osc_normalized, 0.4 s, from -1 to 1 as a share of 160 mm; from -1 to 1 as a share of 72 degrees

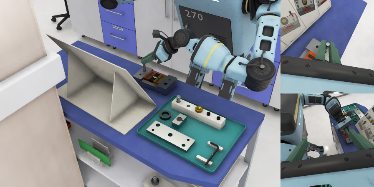R 261 -233 350, 8 88 -46, 100 -8 3, 110. L 421 -90 96, 34 -73 -59, -91 -42 0, 10. Base. Camera 1270 663 839, -57 -53 -63, -65 76 -6

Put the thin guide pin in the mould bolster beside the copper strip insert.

[0.000, 0.000, 0.000, 0.000, 0.000, 0.000, -1.00, 0.001, -0.002, -0.026, 0.000, 0.000, 0.000, 1.00, 0.000, 0.000, 0.000]
